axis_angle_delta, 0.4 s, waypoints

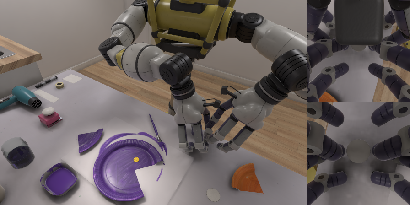R 656 347 16, -7 40 -91, 98 17 0, 46, tips 29 -36 211, 29 36 211, -29 35 211, -29 -35 211. L 647 396 76, 7 -40 -91, -98 -17 0, 41, tips 29 33 235, 29 -34 235, -29 -34 235, -29 34 235. Camera 1199 421 610, -69 -38 -61, -50 86 2

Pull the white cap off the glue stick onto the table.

right position: 0.0 0.0 0.0; rotation: 0.78 -0.44 -0.44 0.1; gripper: 3.8; thumb: 0.0 0.4 0.0; index: 0.0 -0.4 0.0; middle: 0.0 -0.5 0.0; ring: 0.0 0.5 0.0
left position: 0.0 0.0 0.0; rotation: -0.57 -0.73 0.38 0.1; gripper: 3.1; thumb: 0.0 -0.6 0.0; index: 0.0 0.5 0.0; middle: 0.0 0.5 0.0; ring: 0.0 -0.6 0.0
